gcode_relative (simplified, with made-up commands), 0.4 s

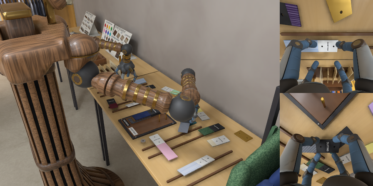R 653 -287 49, 0 -4 -100, 100 -7 0, 68, tips 0 -44 178, 45 -3 178, -2 44 178, -44 2 178. L 571 370 68, 1 26 -97, -74 -65 -18, 92, tips 0 56 179, 56 0 179, 0 -55 178, -56 1 179. Base. Camera -183 -1224 928, 42 76 -49, 86 -50 -4

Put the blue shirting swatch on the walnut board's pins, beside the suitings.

T1 G91 G1 X-32.3 Y56.5 Z55.8 A1.0 B-0.5 C-13.0 S53.7
T2 G91 G1 X0.0 Y0.0 Z0.0 A0.0 B0.0 C0.0 S91.6
